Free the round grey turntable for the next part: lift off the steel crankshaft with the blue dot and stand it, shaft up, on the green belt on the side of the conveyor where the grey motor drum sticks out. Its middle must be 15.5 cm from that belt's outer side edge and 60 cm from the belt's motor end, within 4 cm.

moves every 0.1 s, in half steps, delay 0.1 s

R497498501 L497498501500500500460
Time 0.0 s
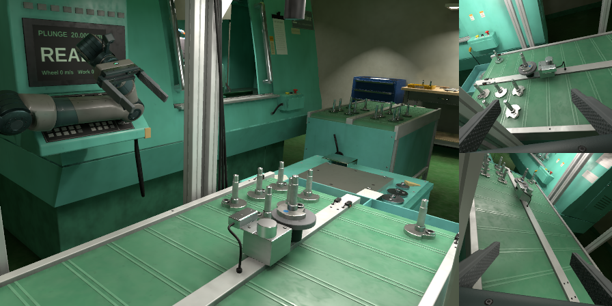C516 R370567386589543514533461414128e274609345 L444542520574555462447513416128e403559611

L506498497500500500460
L520500488500498500460
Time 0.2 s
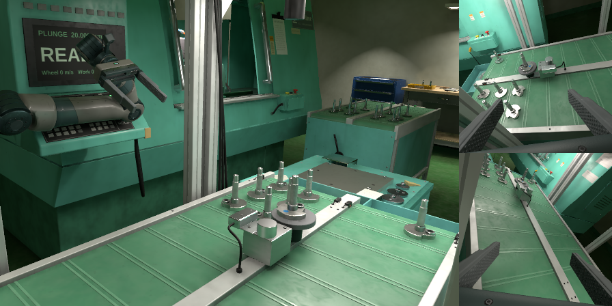C516 R370567386589543514533461414128e274608345 L444542520574555462447513416102e403559611

L542504477499496502500
L563510468499492502500
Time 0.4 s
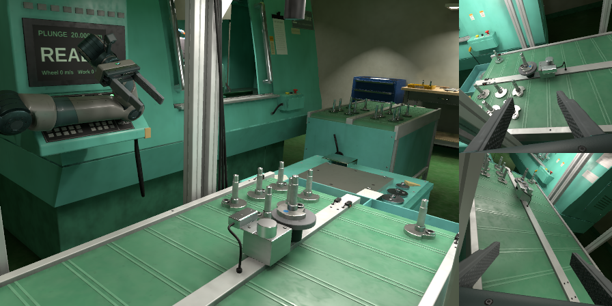C516 R370567386589543514533461414128e275608345 L447542519574555462448513416077e403558611

L582518458498488504500
L597524450498486504500
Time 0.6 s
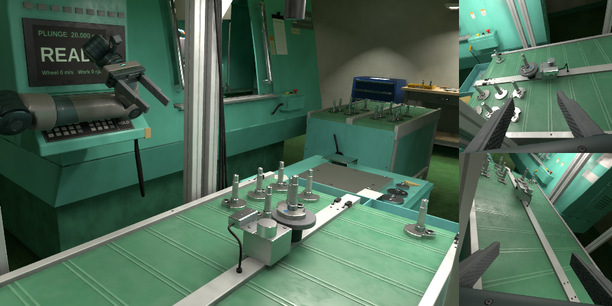C516 R370567386589543514533461414128e275608345 L452543517575556463449512415077e404556610

L606528446497484505500
L612530444497480505500
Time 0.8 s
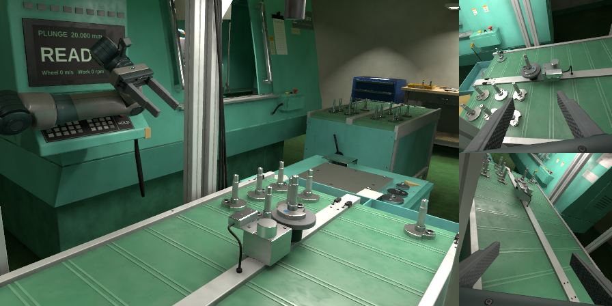C516 R370567386589543514533461414128e275608345 L461545512575557466453510412077e407553608

L612534444496478507500
L612536444496478507500
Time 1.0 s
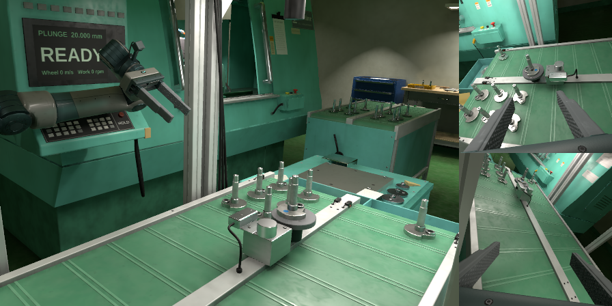C516 R370567386589543514533461414128e275608345 L473549507576559471459508409077e412545602

L612538444496476507500e553444431
L613538447496476507500e552442424
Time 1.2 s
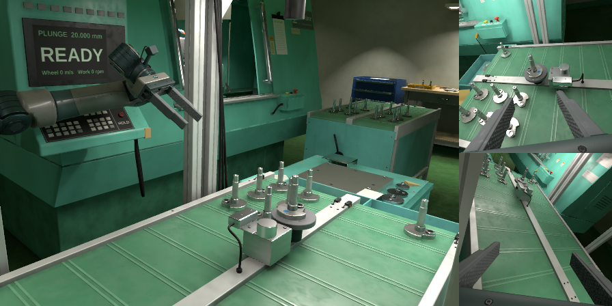C516 R370567386589543514533461414128e275608345 L480551503576560474463507407077e414542600

L613540447496476507500e552442417
L613542447496476507500e548442415
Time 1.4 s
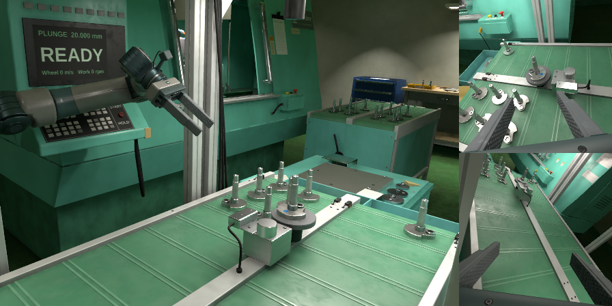C516 R370567386589543514533461414128e275608345 L489555499576562479470505405077e418538594

L610542448496476507500e546438407
L612544449496478507500e542438400
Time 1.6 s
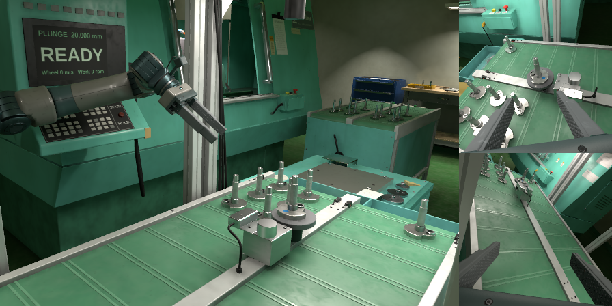C516 R370567386589543514532461414128e275608345 L499559495575564484476504403077e422533587

L611546451497478505500e539440394
L612550453497480505500e536442387
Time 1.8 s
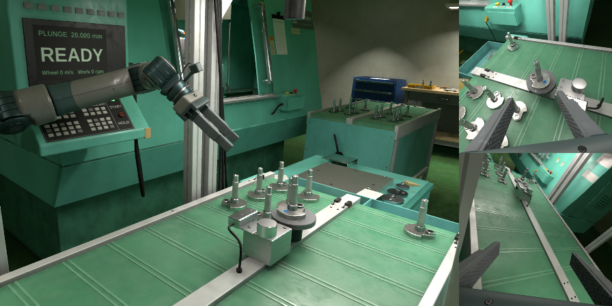C516 R370567386589543514532461414128e275608345 L508563490574566488482502402077e426528579

L607548458498482504500e534454387
L600548463496484503500e529460388
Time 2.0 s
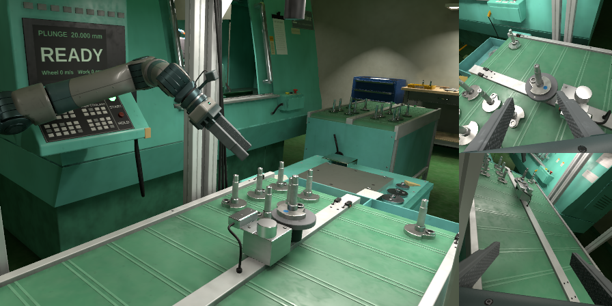C516 R370567386589543514532461414128e275608345 L517567486574567492488502401077e429523571

L589546471497488501500e525474400
L573542478497492501500e521486416
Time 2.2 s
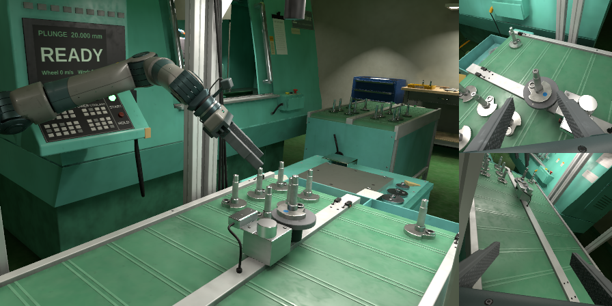C516 R370567386589543514532461414128e275608345 L528573483573568496493501400077e432518558

L558534486e516494432
L541526491e511496449
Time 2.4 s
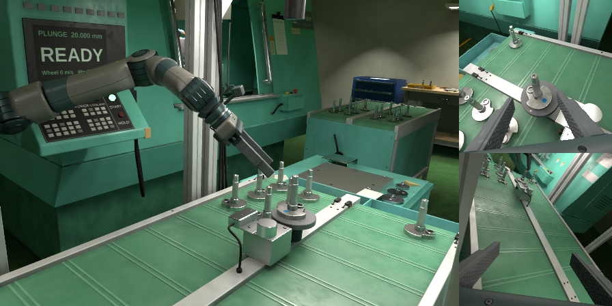C516 R370567386589543514533461414128e275608345 L532576482573568497495500400077e433518554

L526518494e508498464
L513508498
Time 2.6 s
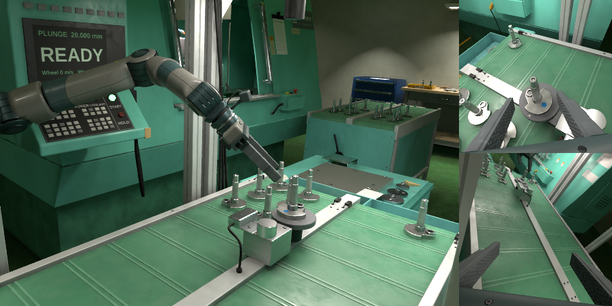C516 R370567386589543514533461414128e275608345 L536578481573568497495500400077e434517550

hold
hold
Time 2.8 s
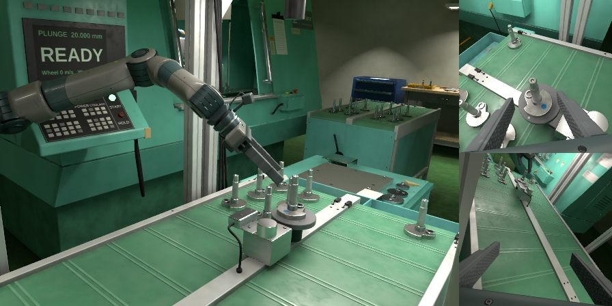C516 R370567386589543514533461414128e274608345 L537579481573568497495500400077e434517548

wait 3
L496494500
hold
hold
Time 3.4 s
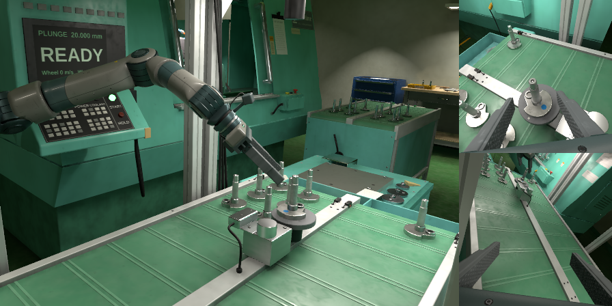C516 R370567386589543514533461414128e274608345 L537579481573568496495500400077e434517548

hold
L496496500
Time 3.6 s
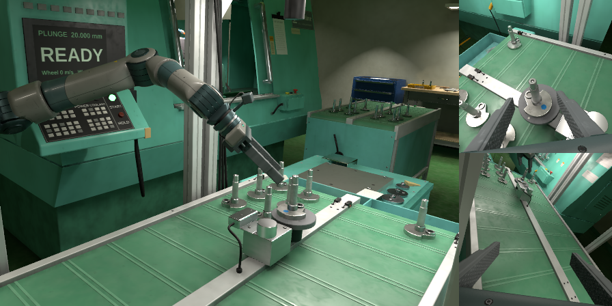C516 R370567386589543514533461414128e274608345 L537579481573568496495500400077e434517548

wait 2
L506506501
L520516502
L534532500
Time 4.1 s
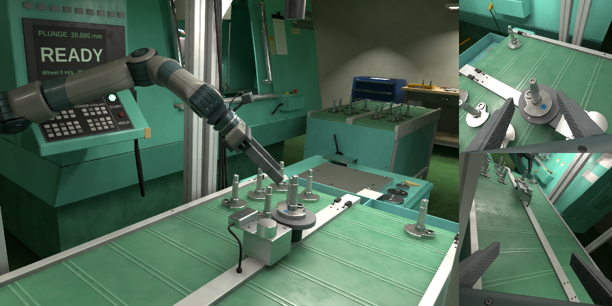C516 R370567386589543514533461414128e274608345 L537579481573568496495500400077e435517548

L543542500
L550548500
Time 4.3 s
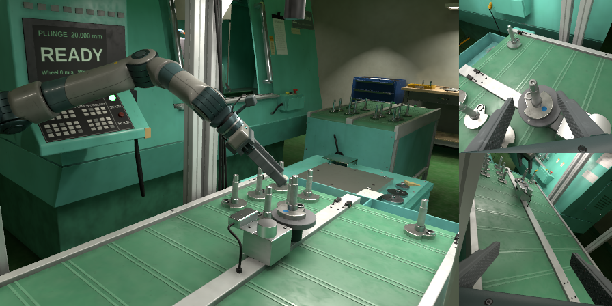C516 R370567386589543514533461414128e274608345 L540582481573568496495500400077e436519545

L552548501500498500500
L547542501
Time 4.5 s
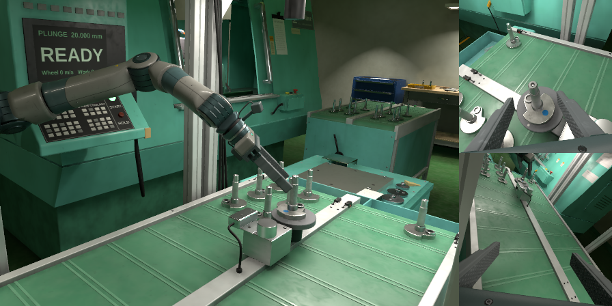C516 R370567386589543514533461414128e274608345 L544585481573568496495500400077e437521544

L541538499
L530530498
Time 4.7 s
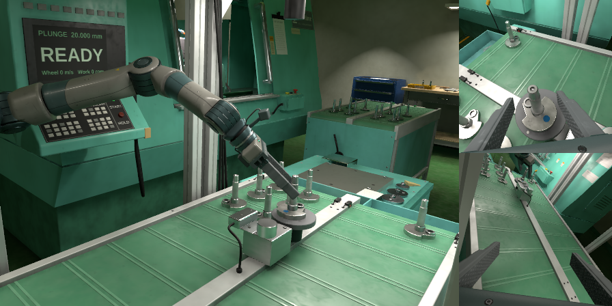C516 R370567386589543514533461414128e274608345 L548589481573569497496500400077e438524540

L523522499
hold
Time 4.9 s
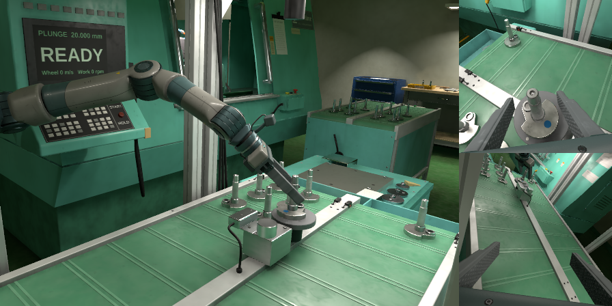C516 R370567386589543514533461414128e274608345 L551593480573569497496500400077e439526537

hold
hold
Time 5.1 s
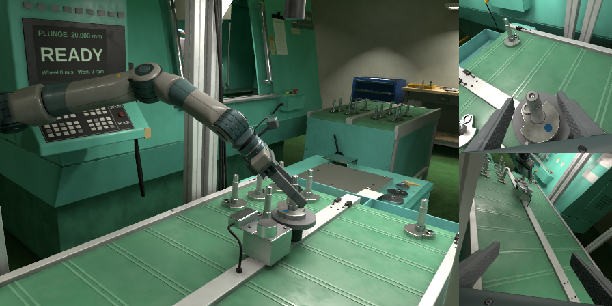C516 R370567386589543514533461414128e274608345 L553594480573569497496500400077e439528535

hold
L497496501500500500460
L497498501500500500460
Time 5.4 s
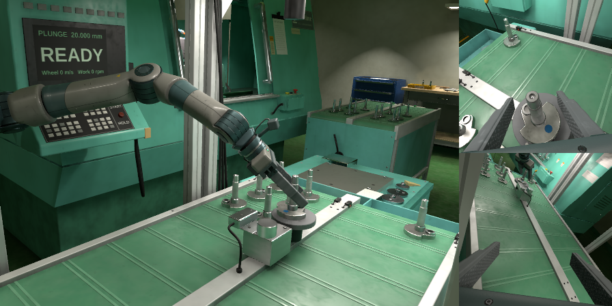C516 R370567386589543514533461414128e274608345 L553594480573568497496500400077e439528535

L497498501500500500460
L497496501501500498460
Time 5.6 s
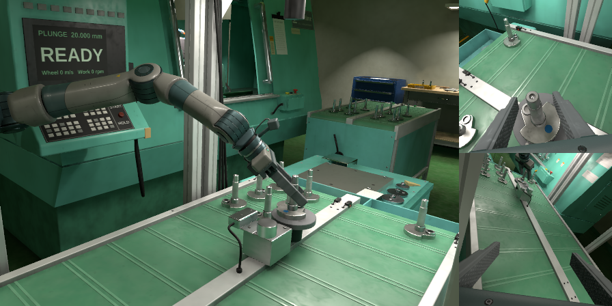C516 R370567386589543514533461414128e274608345 L553594480573568497496500400047e439528535

L497496501501500498463
hold
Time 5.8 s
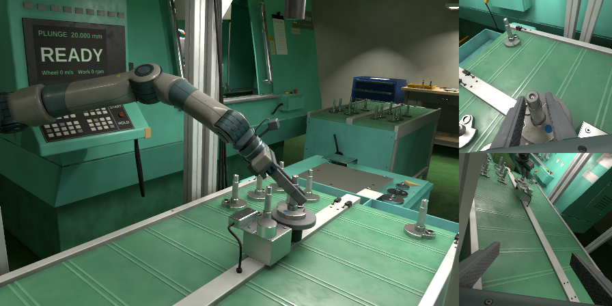C516 R370567386589543514533461414128e274608345 L553594480573568497496500400023e439528535

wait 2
L496482500
L496466500
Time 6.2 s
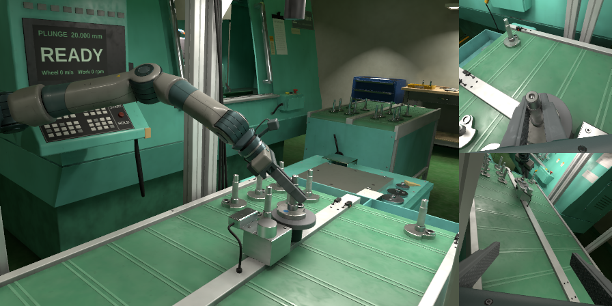C516 R370567386589543514533461414128e274608345 L553594480573568497496500400020e439528535

L492444498
L485424494
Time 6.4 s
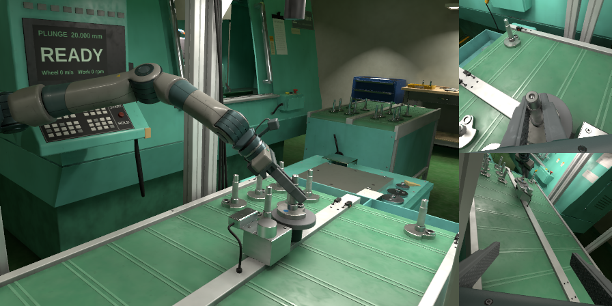C516 R370567386589543514533461414128e274608345 L554594481573568497496501400020e439527535

L477418492
R494498499 L473426492
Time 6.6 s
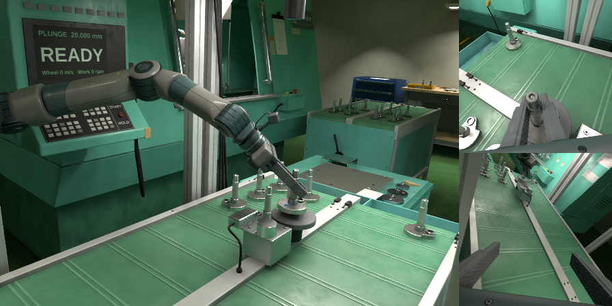C516 R370567386589543514533461414128e274608345 L553589480573568497496501400020e439525536

L474444493
L477460492
